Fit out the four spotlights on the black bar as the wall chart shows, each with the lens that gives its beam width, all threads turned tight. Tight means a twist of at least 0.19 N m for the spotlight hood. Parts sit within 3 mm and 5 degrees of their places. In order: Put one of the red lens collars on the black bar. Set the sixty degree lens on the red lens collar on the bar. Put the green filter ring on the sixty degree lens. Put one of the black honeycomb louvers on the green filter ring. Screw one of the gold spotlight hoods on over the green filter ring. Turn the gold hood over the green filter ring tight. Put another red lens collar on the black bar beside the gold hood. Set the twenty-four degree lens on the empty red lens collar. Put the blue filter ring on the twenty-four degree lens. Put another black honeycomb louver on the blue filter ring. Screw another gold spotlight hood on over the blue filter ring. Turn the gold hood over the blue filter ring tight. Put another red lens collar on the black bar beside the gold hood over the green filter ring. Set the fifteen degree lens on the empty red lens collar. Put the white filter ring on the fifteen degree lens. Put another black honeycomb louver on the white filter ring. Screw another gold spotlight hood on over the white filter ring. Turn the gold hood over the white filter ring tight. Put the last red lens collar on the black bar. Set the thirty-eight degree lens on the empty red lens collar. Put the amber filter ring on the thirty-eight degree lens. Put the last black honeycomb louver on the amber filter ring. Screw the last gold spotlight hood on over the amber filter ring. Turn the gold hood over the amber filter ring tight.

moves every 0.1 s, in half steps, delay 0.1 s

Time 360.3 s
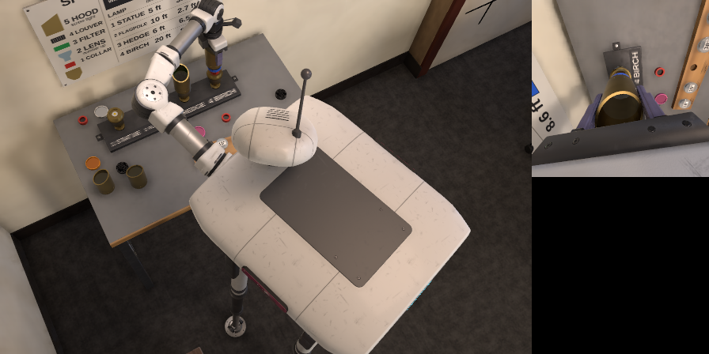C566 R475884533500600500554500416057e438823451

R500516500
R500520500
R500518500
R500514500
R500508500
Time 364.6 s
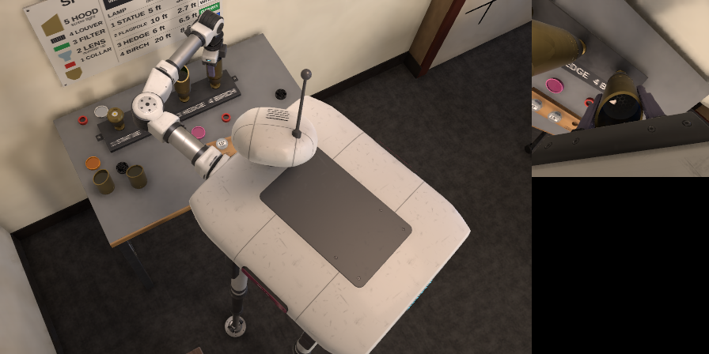C566 R475899533500600501530499595057e434842453

R502502499498608501500
R502502499498608501500
R502502499498610501500e502516504
R500502500498610501500
R500502500498608501500
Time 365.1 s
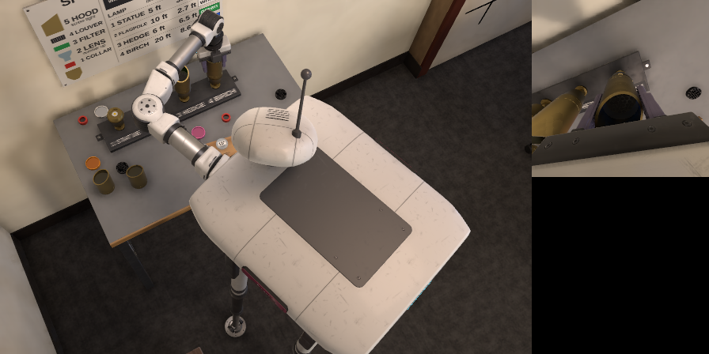C566 R475899533500600501597500526057e434844453

R500502500500600500500
R500502500500562500500
R500502500500522500500
hold
hold
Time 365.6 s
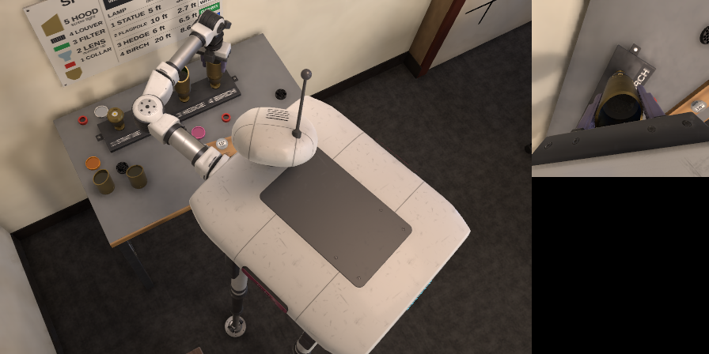C566 R475899533500600500595500469057e434845453

R500500500
hold
hold
hold
R500500500500500500511
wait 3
R500500500500498500500
R500500500498464501500
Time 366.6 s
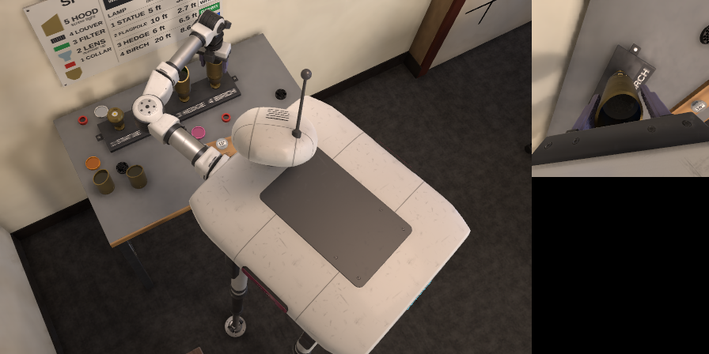C566 R475899533500600500595500469068e434845453

R500502500498420501500
R500502500500396500500
R499500498500390500500
R499498498500388500500
R500498500500388500500
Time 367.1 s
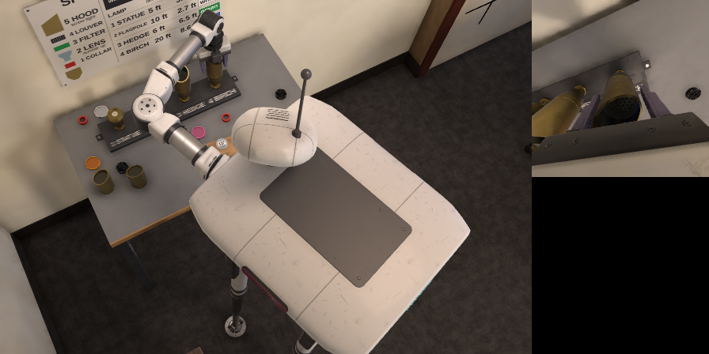C566 R475900533500600500588500547068e434844453

R500498500500390500500
R500500500498390501500
R500500500498390501500e500500500
R500500500500390500500
R500500500501390502500
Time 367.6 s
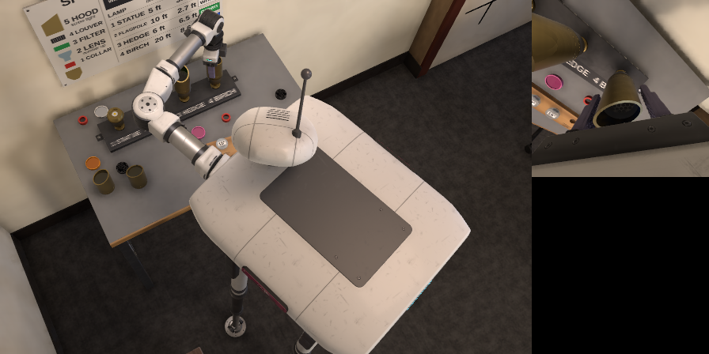C566 R475899533500600500505500600068e434842453

R500500500501390502500
R502500499500390500500
R500500500500388500500
R498500501500388500500
R500500500500390500500
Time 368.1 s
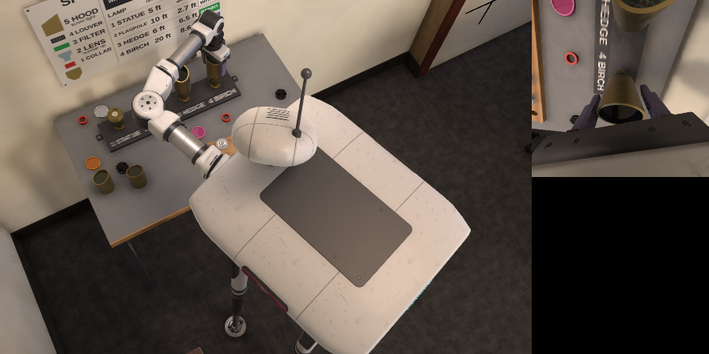C566 R475899533500600500417500555068e434840453

R500500500500390500500
R500500500498390501500
R500500500498390501500
R500500500501390502500
R500500500501390502500
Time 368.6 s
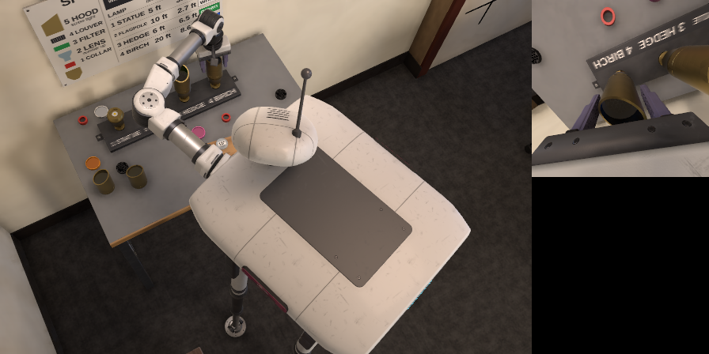C566 R475899533500600500410500457068e435837453

R499500498500390500500
R500500500500390500500
R500500500500390500500e503494501
R500500500498388501500
R500500500498388501500
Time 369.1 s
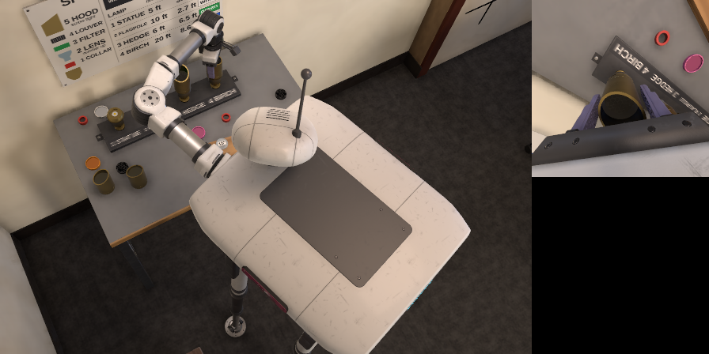C566 R475899533500600500480500402068e435833453

R500498500501390502500
R502500499501394502479
R500500500500426500500
hold
hold
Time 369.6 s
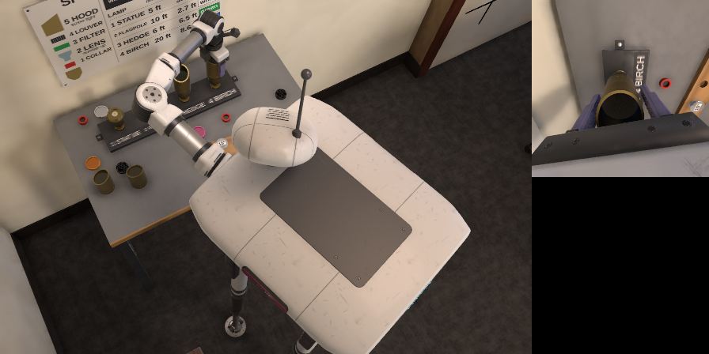C566 R475899533500600500568500427068e437829453

R500500500500500500500
hold
hold
hold
R500500500500546500500
R500500500500592500500
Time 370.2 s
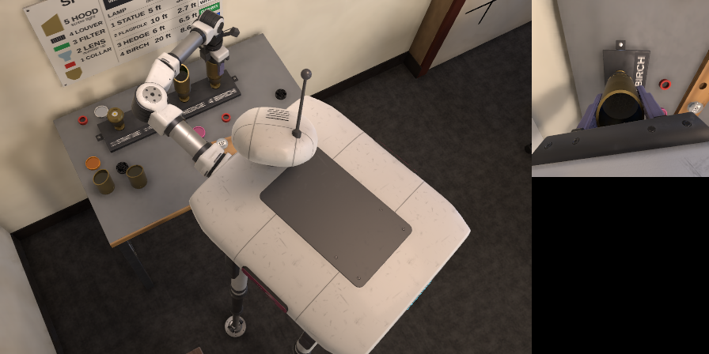C566 R475899533500600500565500424057e437829452

R500500500500610500500
R500500500500610500500
R500500500499610498500
R500500500499610498500
R500500500499610498500
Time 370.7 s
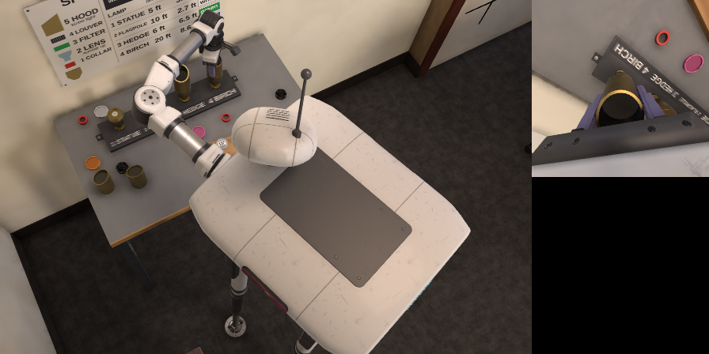C566 R475899533500600500470500405057e436833453

R500500500499610498500
R500500500499610498500
R500500500499610498500
R500500500499610498500
R500500500499610498500
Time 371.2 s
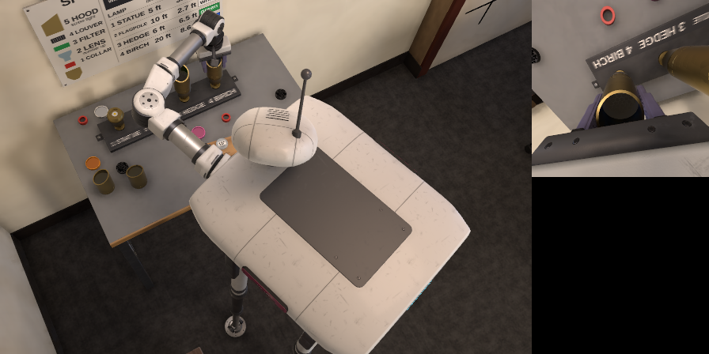C566 R475900533499600500403500476057e435837453

R500500500499612498500
R500500500499612498500
R500500500497610499500
R500500500497610499500
R500500500497610499500
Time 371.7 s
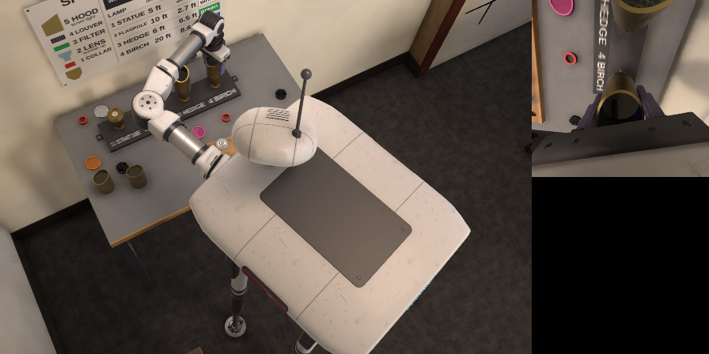C566 R475900533500600501430499571057e434840453

R500500500497610499500
R500500500497610499500
R500500500497610499500
R500500500497610499500
R500500500497612499500
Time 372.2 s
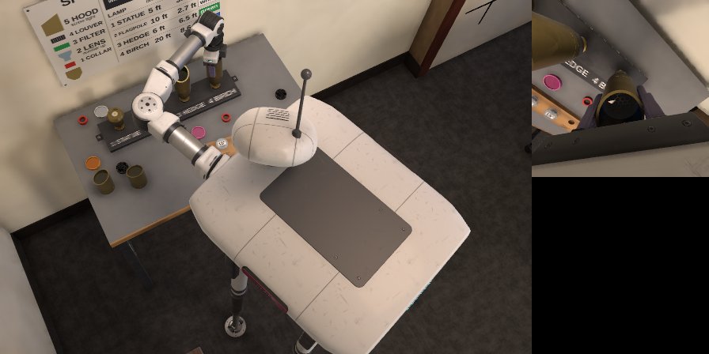C566 R475900533500600501525499597057e434842453

R500500500497612499500
R500500500498610501500
R500500500498610501500e501512502
R500500500498610501500
R500500500498610501500
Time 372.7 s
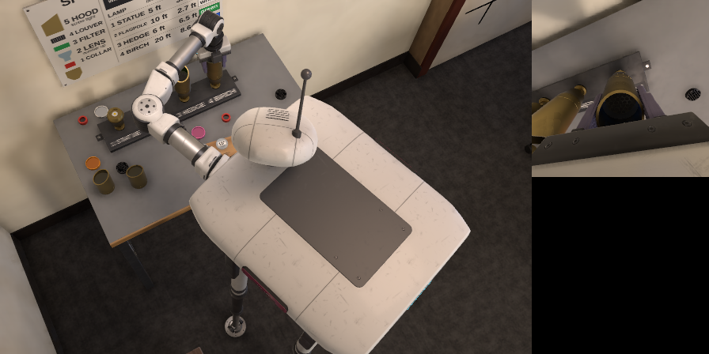C566 R475900533500600501596500528057e434844453

R500500500498604501500
R500498500498566501500
hold
hold
hold
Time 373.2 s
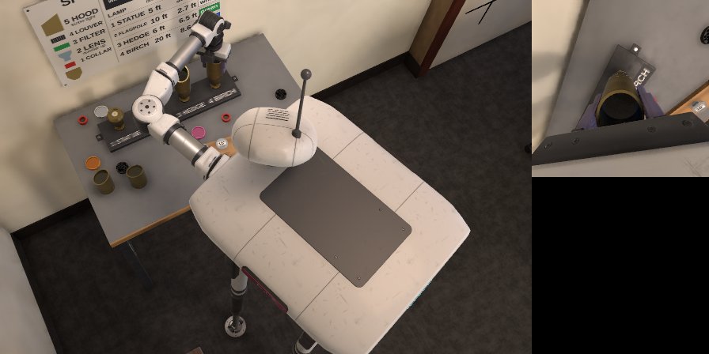C566 R475900533500600500595500469057e434845453

R500498500498500501511
hold
hold
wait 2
R500502500500500500500
R500502500500478500500
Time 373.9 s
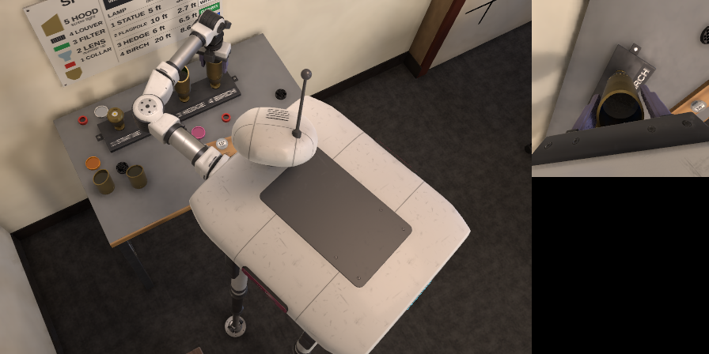C566 R475900533500600500595500469068e434845453

R500500500500438500500
R500500500500410500500
R499500498500402500500
R499500498500400500500
R500500500498400501500
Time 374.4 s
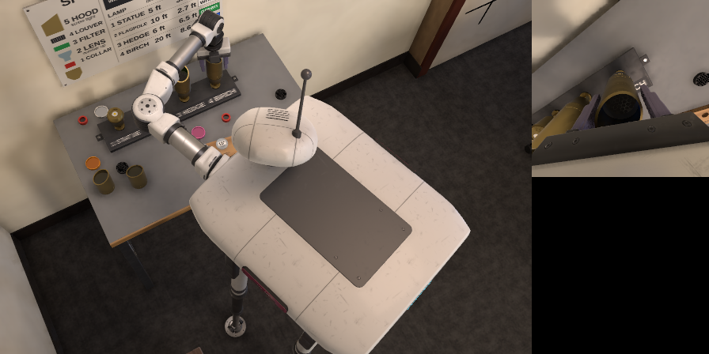C566 R475900533500600500597500526068e434844453

R500500500498400501500e500502500
R500500500500400500500
R500500500500400500500
R500500500500400500500
R500500500501422502479
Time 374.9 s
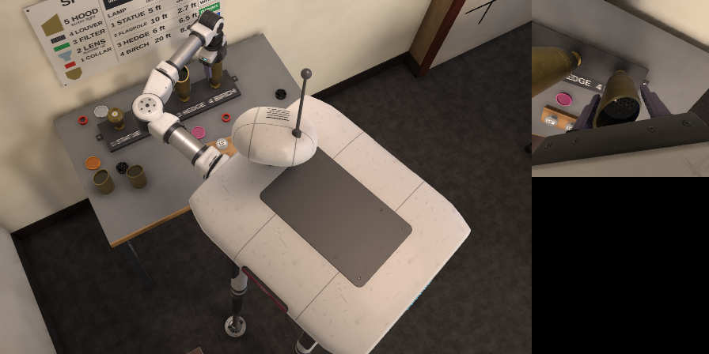C566 R475900533500600500536500593068e434844453

R500500500500462500500
hold
R500500500500500500500
hold
hold
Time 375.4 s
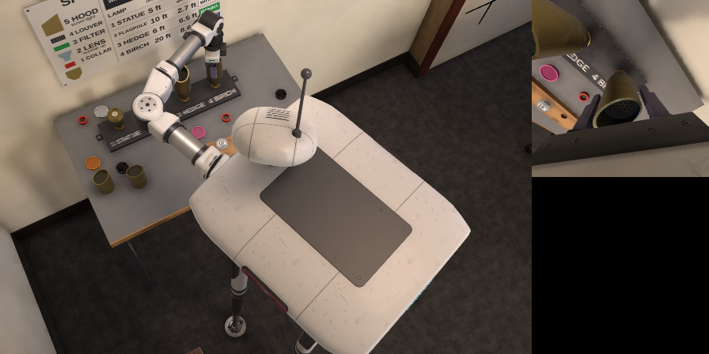C566 R475900533500600500501500600059e434843453

hold
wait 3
R500500500500536500500
R500500500500570500500
R500500500500582500500
R500500500500580500500
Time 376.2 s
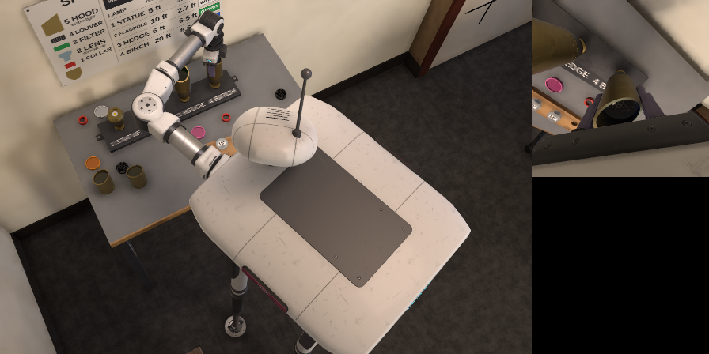C566 R475900533500600500527500596057e434843453

R500500500500566500500
R500500500500548500500
R500500500500538500500
R500500500500538500500
R500500500500538500500
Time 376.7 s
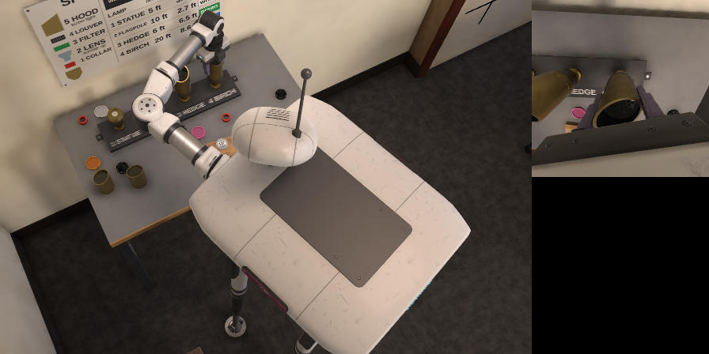C566 R475900533500600500574500568057e434844453

R500500500500536500500
R500500500500528500500
R500500500500520500500
R500500500500498500500
hold
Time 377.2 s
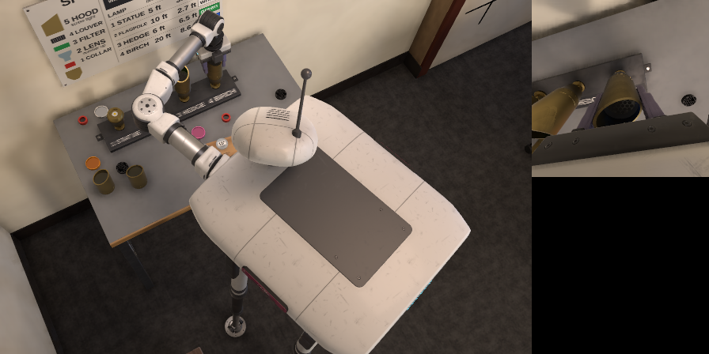C566 R475900533500600500589500545057e434844453

hold
hold
hold
R500500500500498500515
hold
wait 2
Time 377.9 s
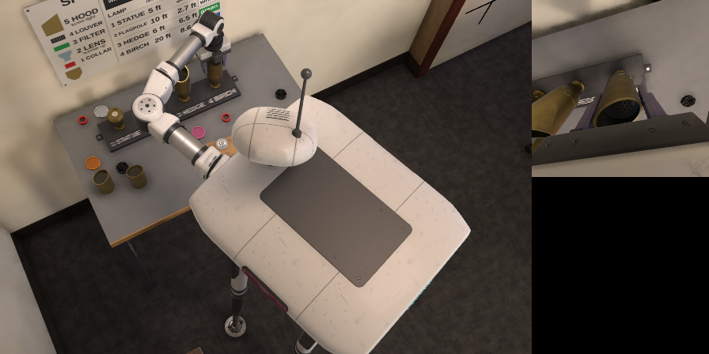C566 R475900533500600500588500548068e434844453

hold
hold
R500488500
R500472500
R500448500
R500426500500500500477
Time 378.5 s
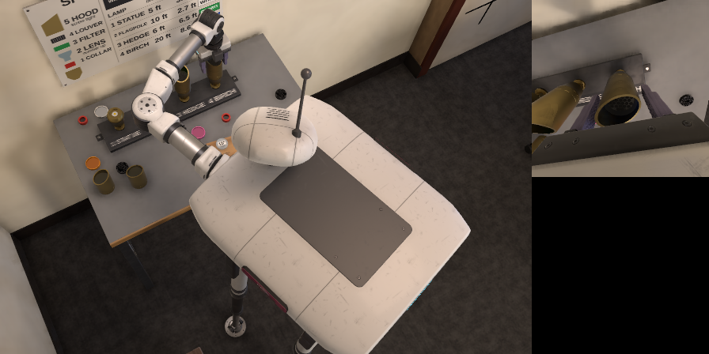C566 R475897533500600500588500548072e434843453

R500404500
R502396495
R511424469
R519466442
R522522428
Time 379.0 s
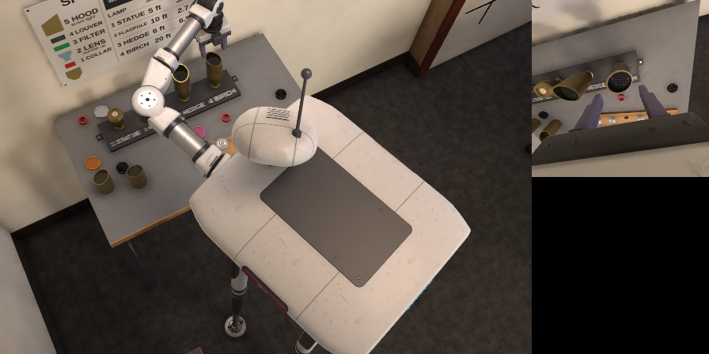C566 R476874530500600501588500548056e435831451

R523568425
R523590425
R524592427
R524594432
R521598440
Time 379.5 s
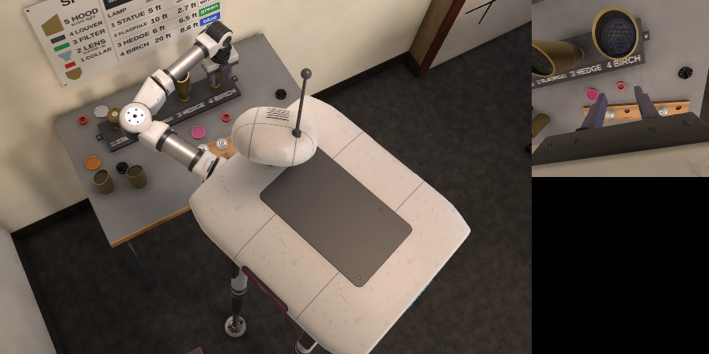C566 R482890511500600501588500548049e427838441

R515598457
R510594472
R505580487
R502562495
R501542497
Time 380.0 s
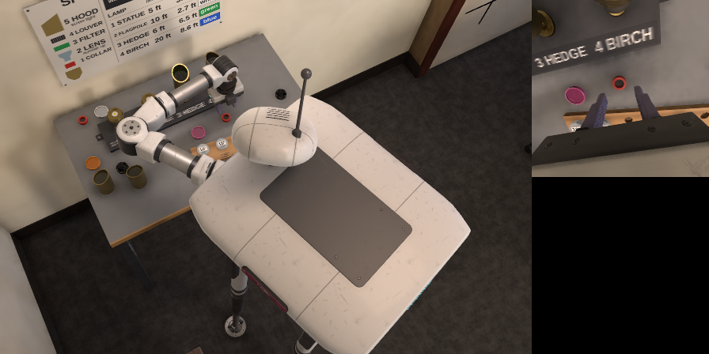C566 R486915501500600500588500548049e424849437

R500526500e499524498
R500512500500498500500e499518498
Re500504500
hold
hold
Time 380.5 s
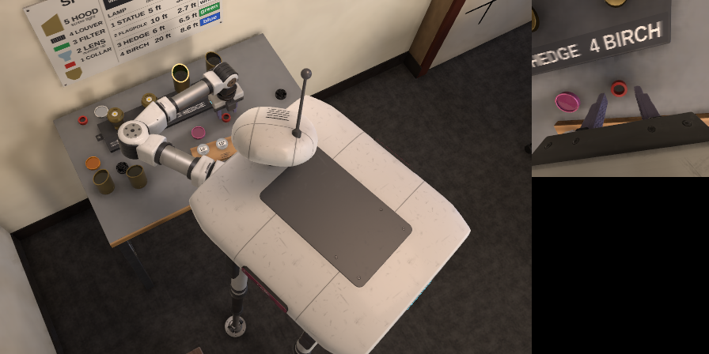C566 R486922501500600500587500549049e424854437

hold
R498508501500502500500
R497518499
R497524497
R497526499
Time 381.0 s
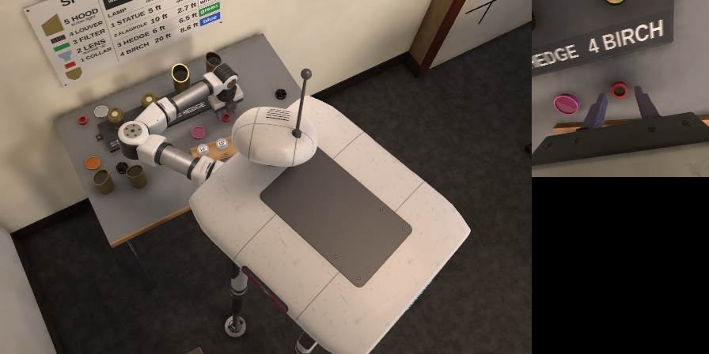C566 R486924500500600500588500548049e424855436

R500520500
R500514500500500500476
hold
R500502500
hold
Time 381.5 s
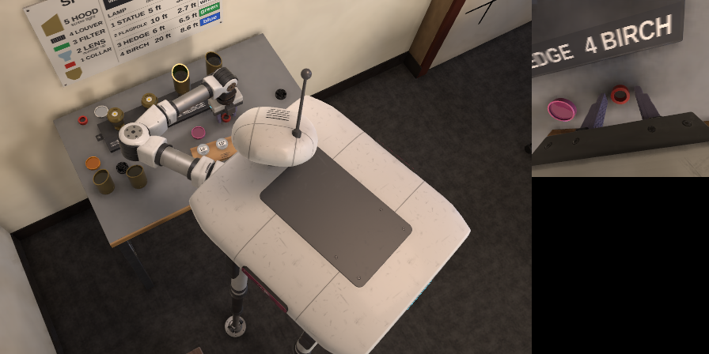C566 R486928500500600500588500548049e424857436

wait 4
R500500500500500500494
hold
hold
R500486500
R500468500
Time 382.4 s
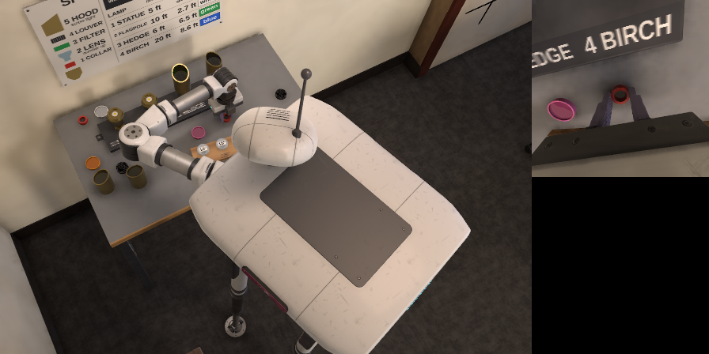C566 R486928500500600500588500548030e424857436

R498438501
R498412501
R496390500
R489380500
R464386502e495448476
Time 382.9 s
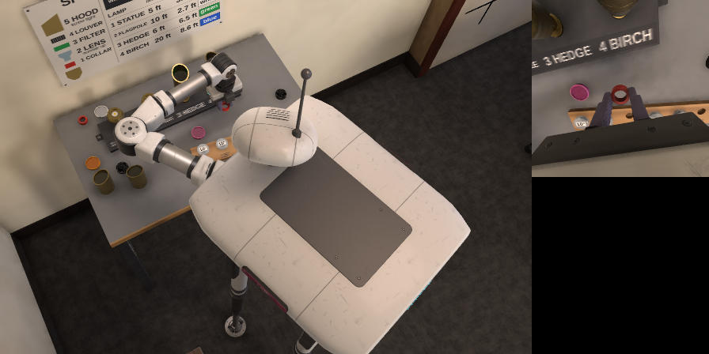C566 R485906500500600501587500548030e423847435

R432400504e488462460
R403424505
R385446509
R376460508498498501500
R376462508
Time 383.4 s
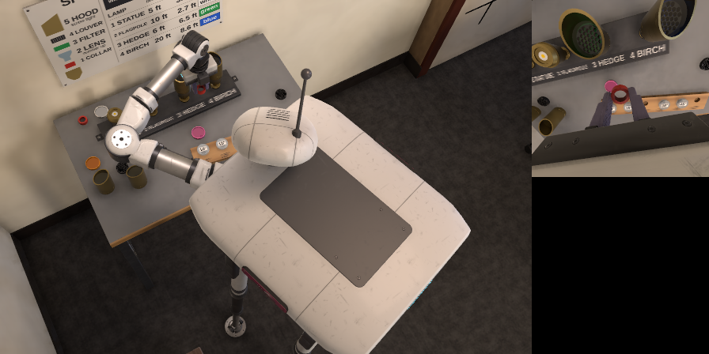C566 R462884502500600500587500548030e420837424

R376462508500498500500
R376466508
R375484506501498502500
R384508507
R418552506
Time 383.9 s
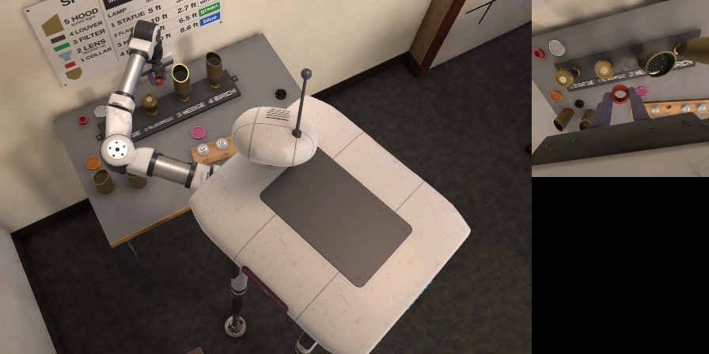C566 R429877503501600500587500550030e418835416

R456590503
R484596502
R498578501
R502552499
R502532499
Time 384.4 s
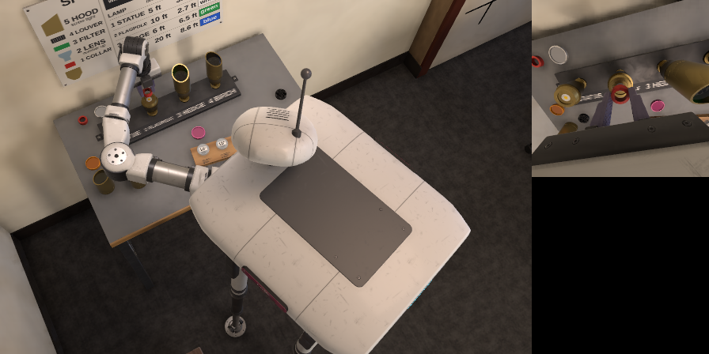C566 R420897503500600500587500550030e417845414

R500516500
hold
hold
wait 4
R502506499
R501512497
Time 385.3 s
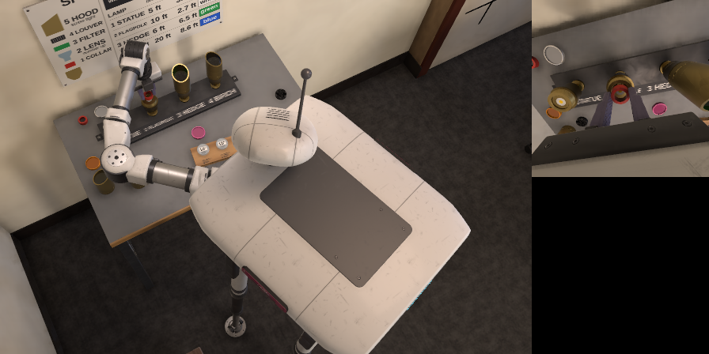C566 R420900503500600500587500550030e416847414

R500516496
R499514498
R500510500
R500506500
R500504500
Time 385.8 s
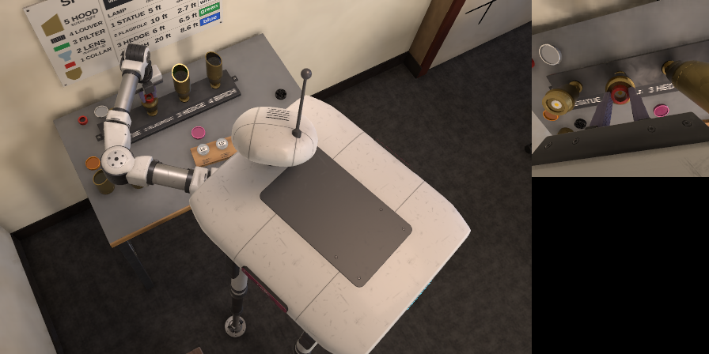C566 R420903503500600500587500550030e416848413

hold
hold
hold
hold
R500502500500498500514
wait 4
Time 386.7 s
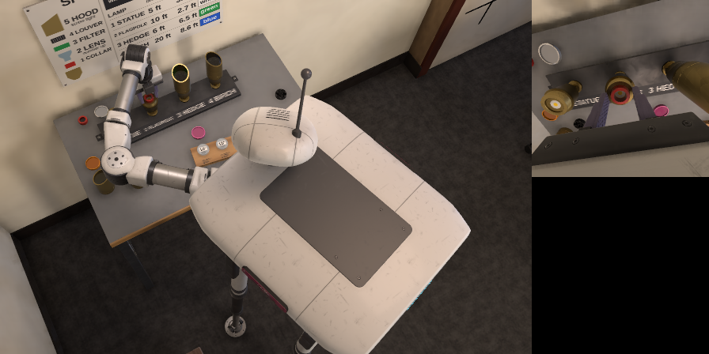C566 R420903503500600500586500551044e416848413

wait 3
R500488500500500500512
R502474499
R514454492
R532446483
R562468468
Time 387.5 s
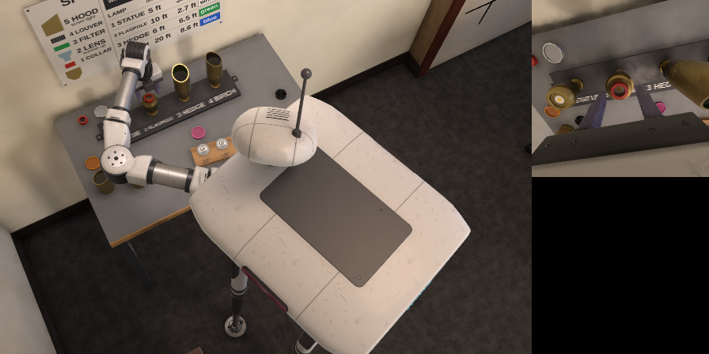C566 R422898502500600500586500551056e416846413

R590502452
R602524447e495520472
R603534447e497524477
R603538447
R601538445
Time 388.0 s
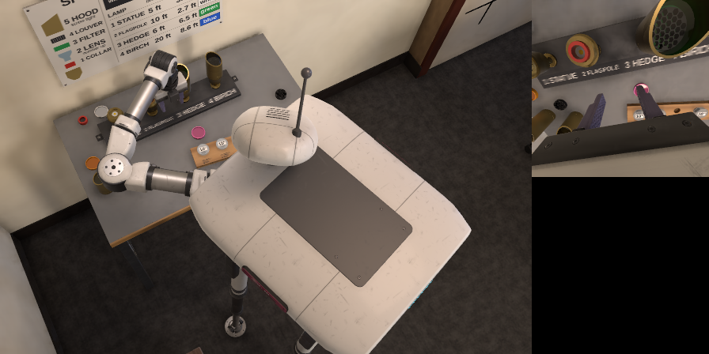C566 R444898491499600500586500551056e415846406

R602536447
R603538447
R596536450
R586534456e501524523
R570532465
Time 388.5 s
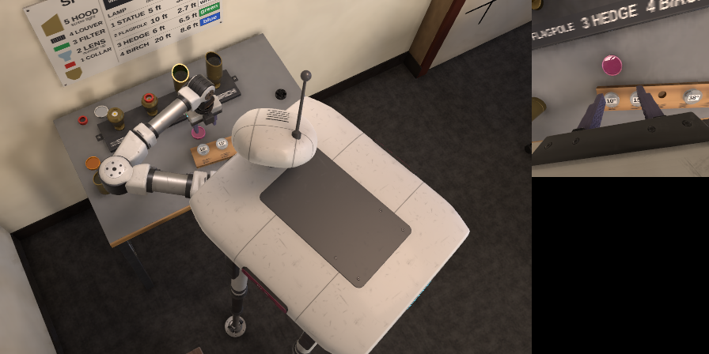C566 R471908477499600500586501551056e415850407

R551530472
R530526483
R513520495
R504510498
hold
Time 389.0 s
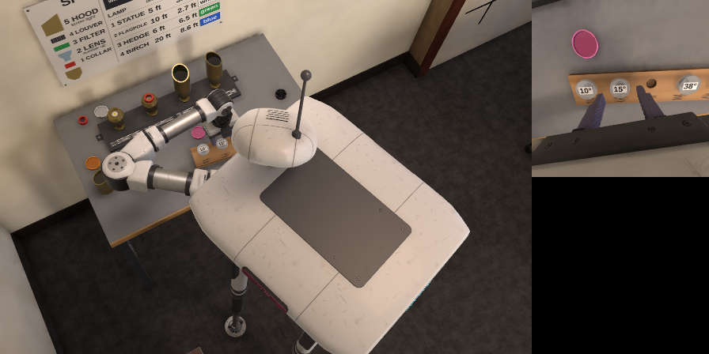C566 R483915471500600500586500551056e416854411

R500500500
hold
hold
R498510501
R497520499
R499528498
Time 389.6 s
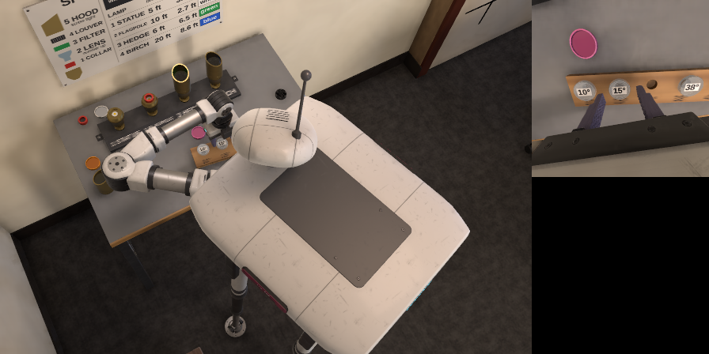C566 R483917471500600500586500551056e416855411

R499530498
R500524500
R500514500500500500479
R500506500
R500502500
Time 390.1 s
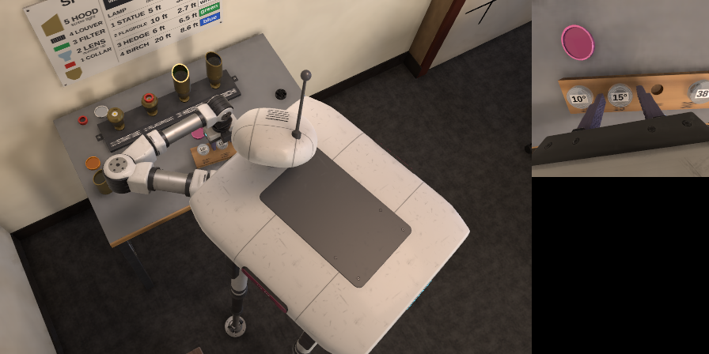C566 R483923471500600500586500551056e416858411

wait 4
R500500500500500500493
R500500500500500500504
hold
hold
R500488500
R500470500
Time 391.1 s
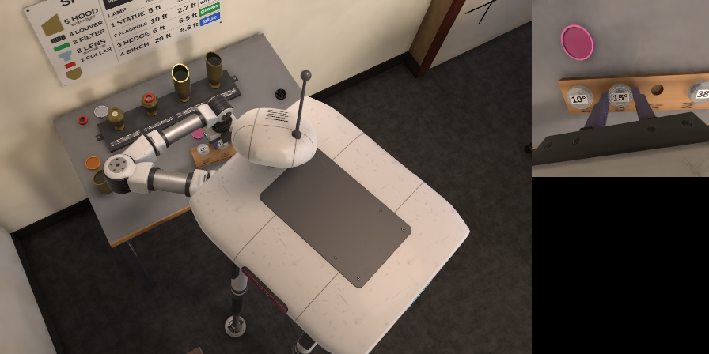C566 R483923471500600500586500551041e416858411

R496442502
R488420507
R461412520
R435418536e498468475
R411440547
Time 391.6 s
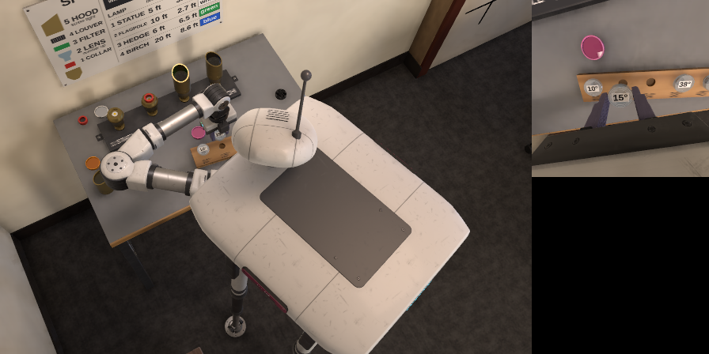C566 R479907473500600500586500551041e416849409

R397462553
R388474559
R388478559
R388480559
R390480558
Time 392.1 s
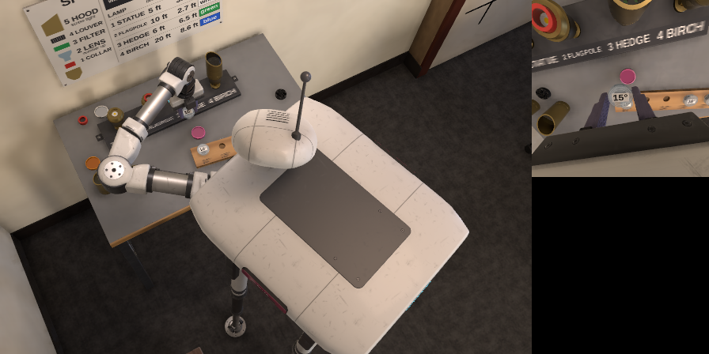C566 R452895486501600499586500551041e415846405

R393480555
R400484552
R417492545
R436500535
R461508520
